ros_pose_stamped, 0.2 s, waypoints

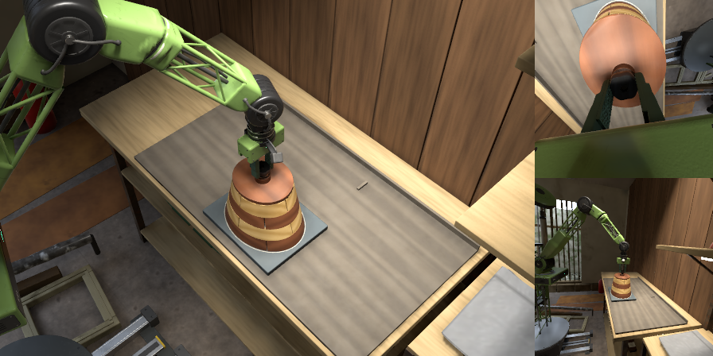R 840 -88 229, 0 0 -100, -96 -26 0, 35. Base. Camera 430 -975 1372, 28 58 -77, 89 -45 -2
pose: {position: {x: 0.8401, y: -0.0879, z: 0.2292}, orientation: {x: 0.795, y: -0.607, z: 0.001, w: 0.002}}
gripper: {position: 0.0352}
base: {forward: 0.0000, left: 0.0000, turn_left: 0.000}

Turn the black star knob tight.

pose: {position: {x: 0.8393, y: -0.0873, z: 0.2293}, orientation: {x: 0.674, y: -0.738, z: 0.000, w: 0.002}}
gripper: {position: 0.0243}
